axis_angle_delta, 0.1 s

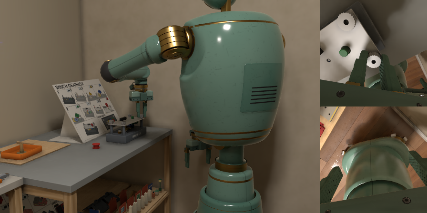R 282 -39 683, 0 0 -100, 0 -100 0, 110. L 501 155 902, 0 0 -100, -12 -99 0, 21. Base. Camera -1004 871 1202, 87 -47 -15, -48 -88 0

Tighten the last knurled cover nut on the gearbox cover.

right position: 0.0 0.0 0.0
left position: 0.0 0.0 0.0; rotation: -0.01 -0.01 -1.00 29.5; gripper: 0.0
base: 0.0 0.0 0.0
